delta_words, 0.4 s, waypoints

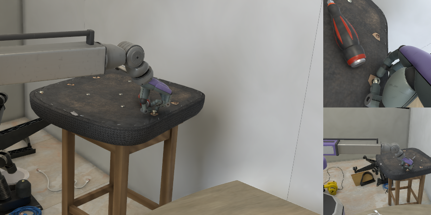R 17 580 1497, 2 100 -3, 78 0 62, 1, tips 19 33 103, 20 63 104, 6 34 80, -8 30 73, -18 31 65. Camera 783, 2 35 94, 100 -7 0

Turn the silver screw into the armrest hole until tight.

R right 3 down 1 away 2 tipnear 4 ccw 45 tipright 8 open 2t499499501i499500500m500502506r499502505l500501505
